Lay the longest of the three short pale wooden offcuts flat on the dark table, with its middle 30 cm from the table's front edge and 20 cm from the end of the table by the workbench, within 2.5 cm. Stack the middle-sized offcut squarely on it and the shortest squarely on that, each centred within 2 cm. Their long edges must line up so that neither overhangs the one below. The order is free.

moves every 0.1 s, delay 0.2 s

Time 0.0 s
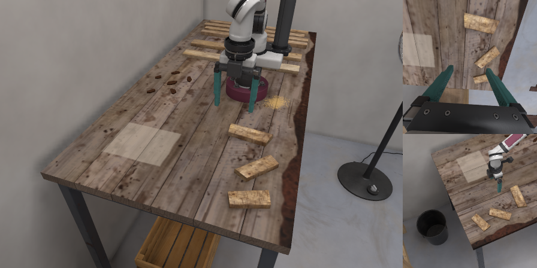C539 R521611409500600500594500466080

hold
R502505503500506500500
R506512508499516500500
R510520514499526501500
R512526518499531501500
R514529521498534501500
R514529521498535501500
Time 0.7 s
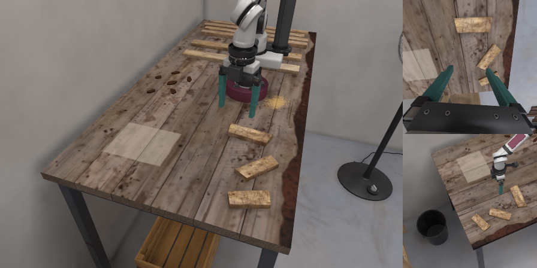C539 R525619414499600499577501436080

R514529521499535501500
R514529521500535501500
R514529522500535501500
R514529522500535501500
R514529522500535501500
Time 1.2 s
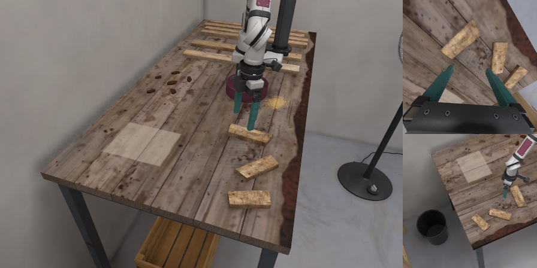C539 R532635426495600499522500402080

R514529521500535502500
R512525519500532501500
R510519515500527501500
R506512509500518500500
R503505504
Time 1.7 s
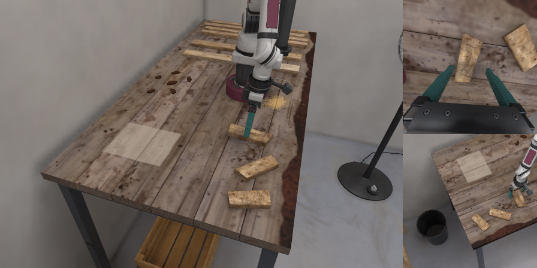C539 R539650436492600503463500407080

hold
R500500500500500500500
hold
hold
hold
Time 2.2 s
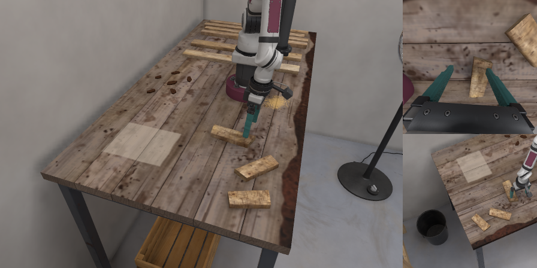C539 R540651437492600504457500410080

R491500499500500499500
R482500498499500497500
R474500497498501496500
R470500497498501497500
R473501497498500497500
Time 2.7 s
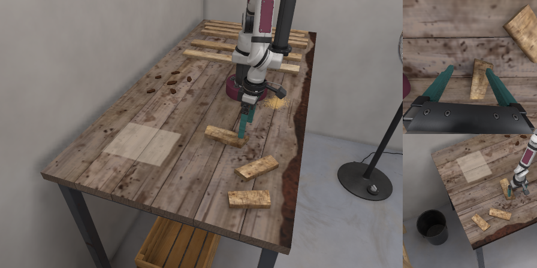C539 R533651436496600502456500410080

R480501497499500498500
R489500499
hold
hold
hold
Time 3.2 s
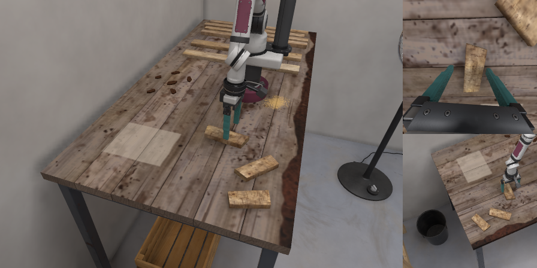C539 R524651436500600501456501410080

R491500498499500500500
R484500496499501500500
R489501497
R496501500
hold
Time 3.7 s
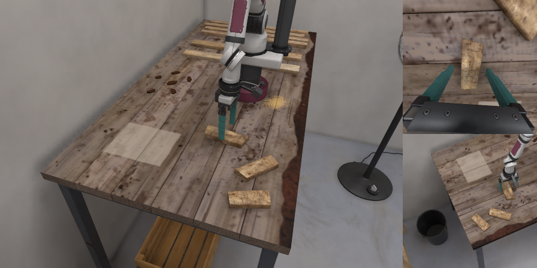C539 R520651434500600500455500411080

hold
R500510500
R500520500500499500460
R500517500500499500460
R500509500500500500461
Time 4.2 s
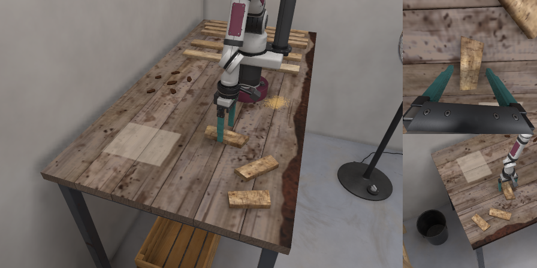C539 R520656435500600500455500410077

hold
hold
hold
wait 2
R500489500
R497477497
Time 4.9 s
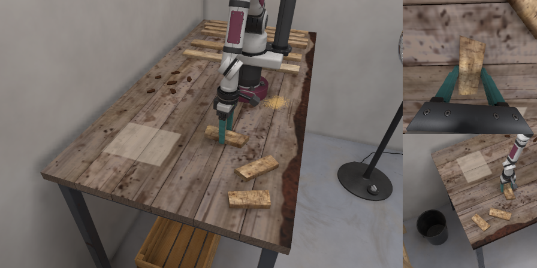C539 R520658435500600500456500410051

R488473486500499500500
R478475474500497500500
R471485466500496500500
R468498463500495501500
R468508463499495501500
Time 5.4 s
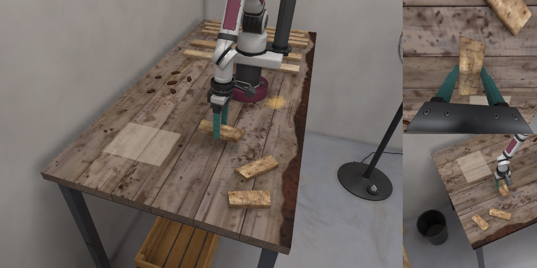C539 R511646425501600500459501409051

R471514466499496501500
R477515474499496501500
R483513481499496501500
R491508489
hold
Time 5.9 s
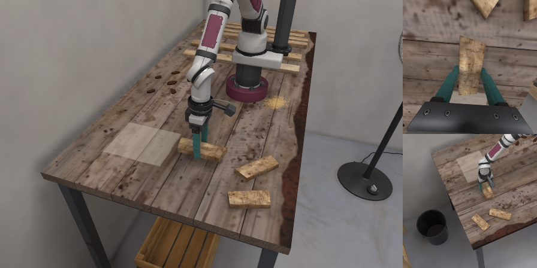C539 R498652409500600501466501406051

hold
hold
R500506500
R500512500
R500511500
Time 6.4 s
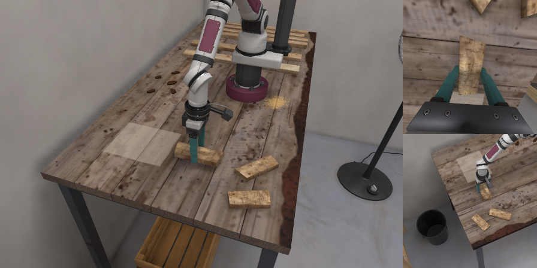C539 R497654408500600500467500406051

R500508500
R500504500
R500501500499500500518
hold
hold
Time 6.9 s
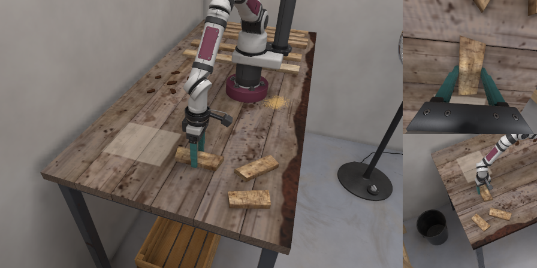C539 R497658408500600500467500406051

hold
hold
hold
R501489500500500500511
R505478499500499500500
R518474496501493500500
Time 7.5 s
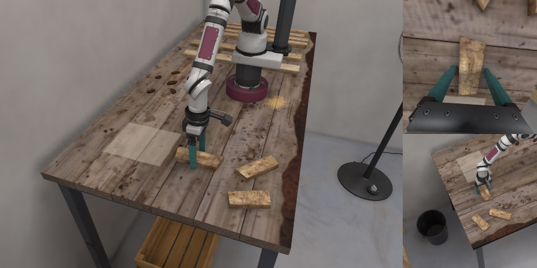C539 R497658408500600499467499406076

R532477492501485500500
R541485490500479500500
R545493490500476499500
R547498490501475499500
R548500489501475499500
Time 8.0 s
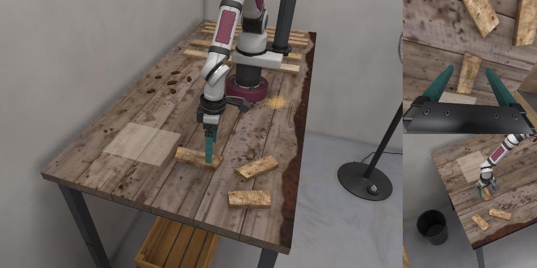C539 R512646405499600499490499400080

R547505489500475499500
R544510490500475499500
R536513492500477499500
R526512494500482499500
R514507497500490499500
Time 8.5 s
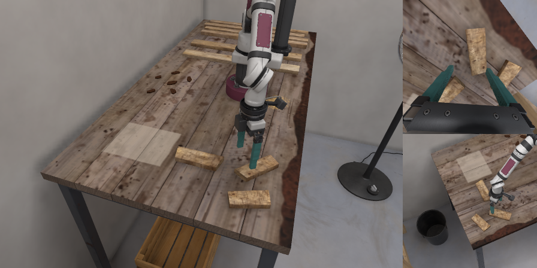C539 R536649399499600500536501407080

R505503499
hold
hold
R499511500
R499521500499500500460
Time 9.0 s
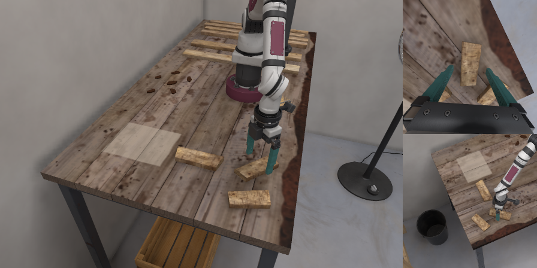C539 R541651398500600500547500412080

R499518500499500500460
R500509500500500500460
R500503500500500500460
R500500500500500500471
hold
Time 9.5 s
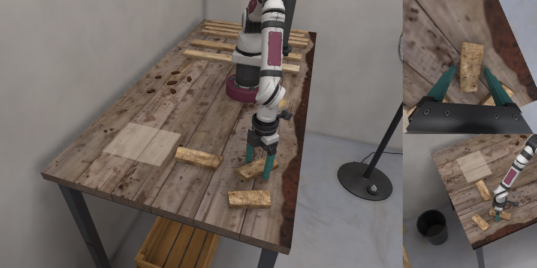C539 R541658398500600500547500412056

hold
R500500500
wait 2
R499488500
R496477501500501500500
R483473504500508500500
R469475507500515500500
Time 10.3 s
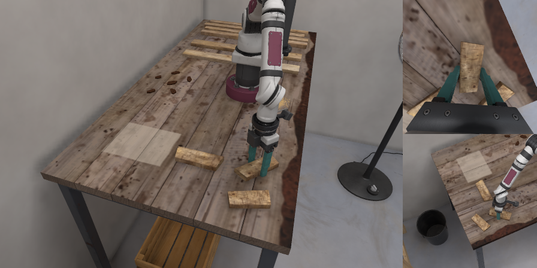C539 R540655398500600500547500412048

R460483509501520500500
R455493511501524500500
R452498511501526501500
R452501511500526501500
R453504511500525501500
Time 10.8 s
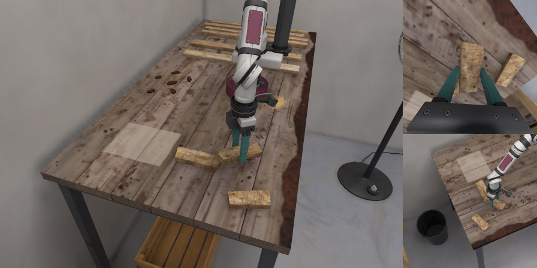C539 R521646403501600500516499401048

R456506510500525501500
R464506508500522501500
R474506506500517501500
R486504503500510501500
hold
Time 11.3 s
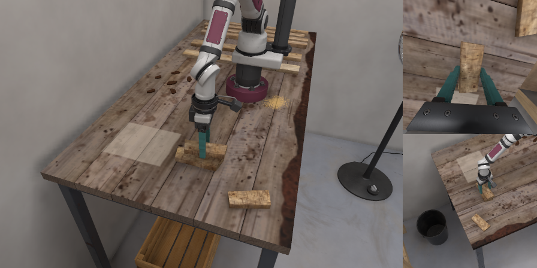C539 R499648408501600500472500404048

hold
R500500500
R500501500
R500507500
R500512500
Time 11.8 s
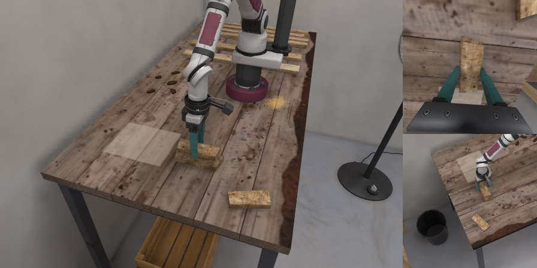C539 R497649408500600500467500406048

R500512500
R499508500
R500504500
R500501500501501500517
hold
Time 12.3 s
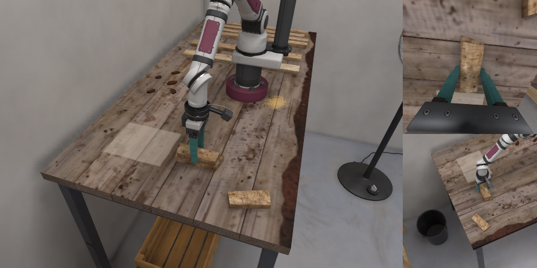C539 R497654408500600500467500406048

R500500500500500500500
hold
hold
hold
R502488498500500500515
R505477493
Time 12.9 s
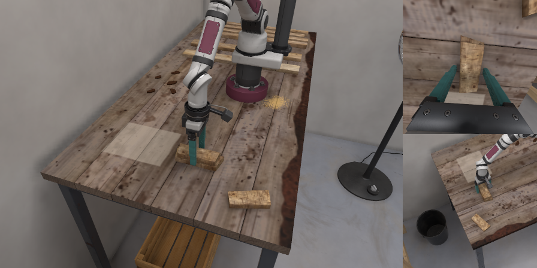C539 R497654408500600500466500406065

R516479481500497500500
R528486469500493499500
R534493462500491499500
R535498460500489500500
R535501460499489500500
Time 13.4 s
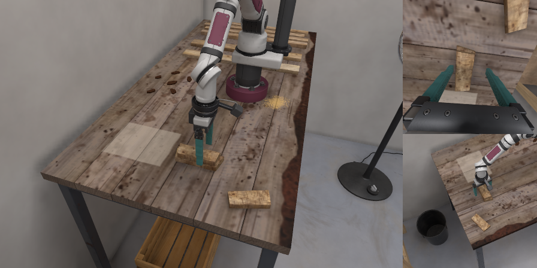C539 R505645398500600501473501404080

R535504460499489499500
R535508461499489499500
R533512463499489499500
R526514470498490500500
R518513478498492500500
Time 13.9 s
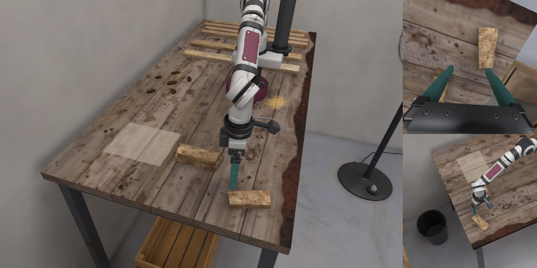C539 R524647377500600501493501400080

R510508488
R504504495499498499500
hold
hold
R499512500499501500500
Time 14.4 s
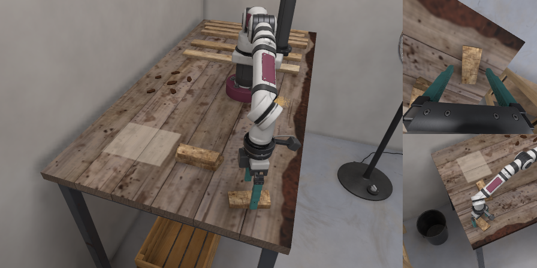C539 R531651370500600500502500400080

R500521500499502500460
R500517500500501500460
R500509499500500500460
R500504499500500500461
hold
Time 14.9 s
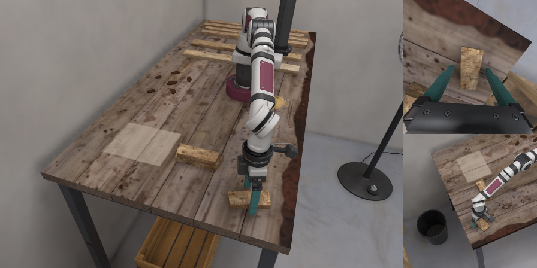C539 R531658370500600500501500400064

hold
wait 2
R500489500
R499476501
R493467508500502500500
R486465516500505500500
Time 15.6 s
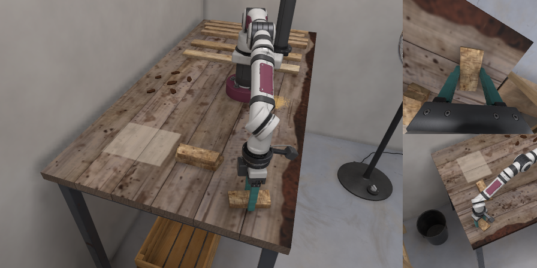C539 R531657369500600500501500400046

R479473526501507500500
R473484533501508500500
R469492536501509500500
R468497537502509500500
R468500538502509500500
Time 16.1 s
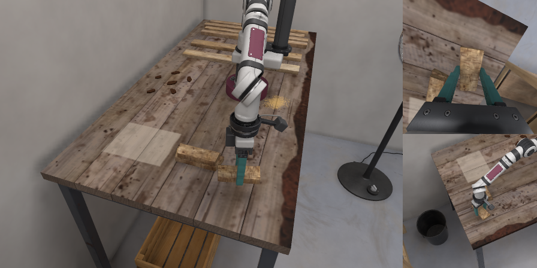C539 R520642381501600498490498401046

R468502538501509501500
R469504536501509501500
R471506534501508500500
R476506528501507500500
R482505520501506501500
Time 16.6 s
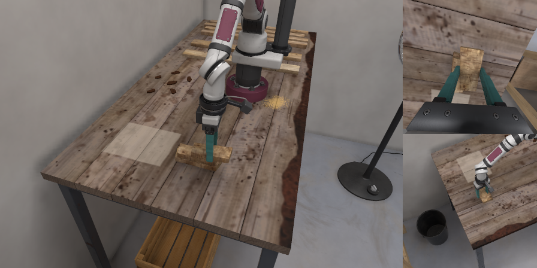C539 R503643401500600498473499404046

R490504511
R497501504501501500500
hold
R500500500
R500502500
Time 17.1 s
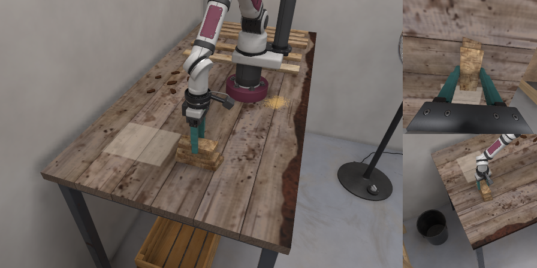C539 R497644408500600500467500406046

R500507500
R500512499
R500512499
R500508500
R500504500
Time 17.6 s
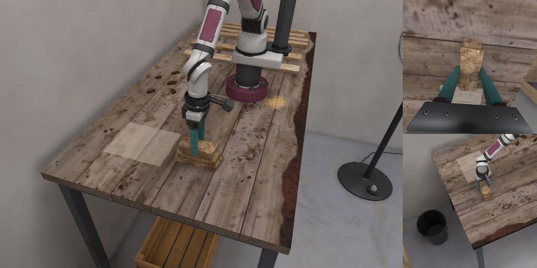C539 R497648408500600500467500406046

R500502500500500500517
hold
hold
hold
hold
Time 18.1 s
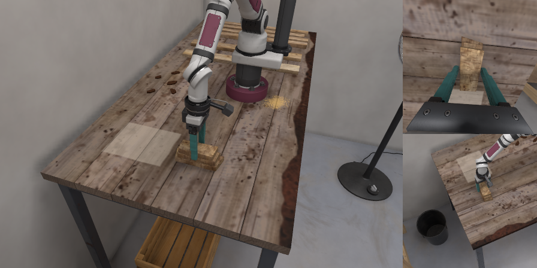C539 R497650408500600500467500406063

hold
R500485500500501500517
R500469500
R500458500
R500452500
R500453500
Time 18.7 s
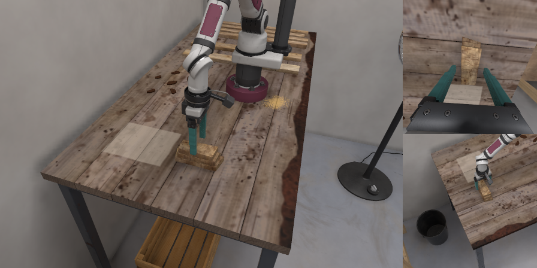C539 R497638408500600499466499406080

R500461500
R500478500
R500493500
R500499500
hold
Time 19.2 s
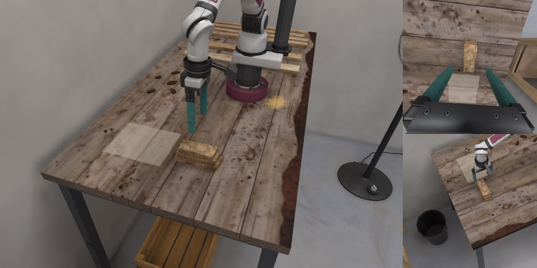C539 R497622408500600500466500406080

hold
hold
hold
hold
hold
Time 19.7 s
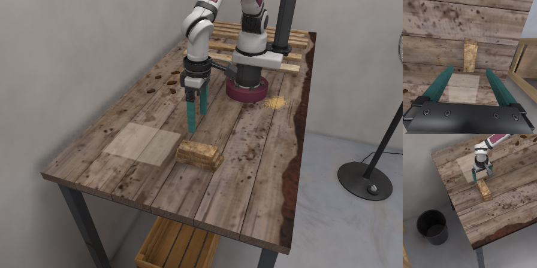C539 R497622408500600500466500406080

hold
hold
hold
hold
hold
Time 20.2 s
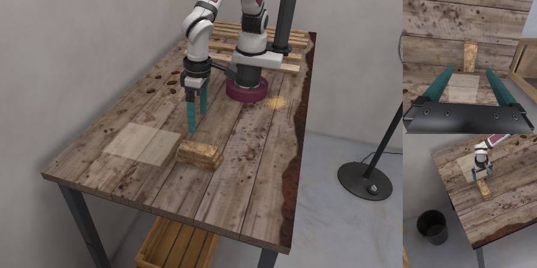C539 R497622408500600500466500406080

done
